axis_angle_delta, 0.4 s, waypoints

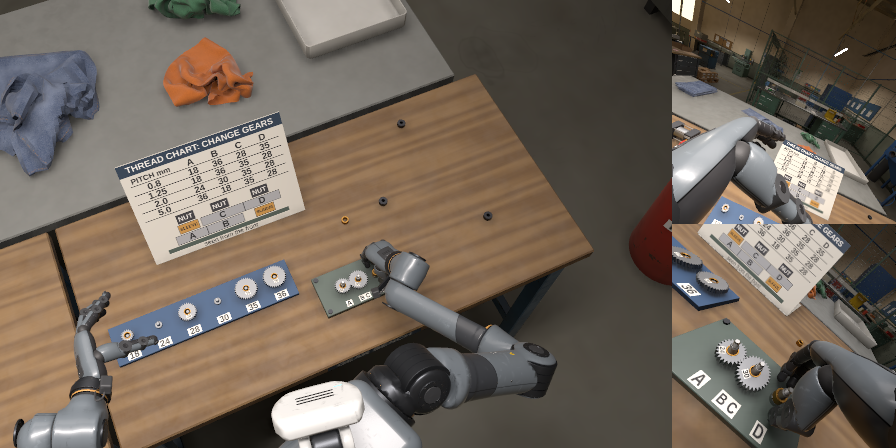R 371 -469 897, 0 0 -100, 97 -23 0, 36, tips 17 19 123, 26 72 124, 6 72 125, -13 40 63. L 486 84 1364, 15 -88 -45, -99 -15 -4, 96, tips 17 13 122, 29 -106 123, 6 -107 125, -18 -107 121. Base. Camera -73 108 2581, 32 -32 -89, -69 -72 0

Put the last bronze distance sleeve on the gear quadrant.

right position: 0.0 0.0 0.3; rotation: 0.59 0.80 -0.01 0.4; gripper: 3.6; thumb: 0.0 0.1 0.0; index: 0.0 0.1 0.0; middle: 0.0 0.1 0.0; ring: 0.0 0.0 0.3
left position: 0.0 0.0 0.0
base: 0.0 0.0 0.0
